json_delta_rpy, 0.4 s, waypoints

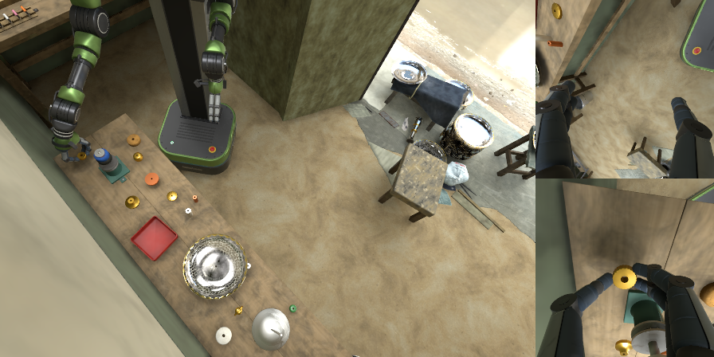R 596 -269 62, 0 1 -100, -90 43 1, 25, tips 0 -23 145, 12 19 146, -12 19 146. L 329 246 158, 43 4 -90, -90 -9 -43, 126, tips 0 75 145, 12 -74 147, -12 -74 147. Base. Camera 1081 479 1226, -41 2 -91, -14 99 9

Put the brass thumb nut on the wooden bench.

{"right": {"position": {"x": 0.0, "y": -1.3, "z": -43.0}, "rotation": {"roll": -0.1, "pitch": -0.2, "yaw": -0.3}, "grip": 0.08, "thumb": {"thumb_x": 0.0, "thumb_y": 12.6, "thumb_z": -3.6}, "index": {"index_x": 0.0, "index_y": -9.1, "index_z": -3.1}, "middle": {"middle_x": 0.0, "middle_y": -10.5, "middle_z": -3.5}}, "left": {"position": {"x": -0.1, "y": 0.2, "z": -0.1}}, "base": {"forward": 0.0, "left": 0.1, "turn_left": 0.0}}
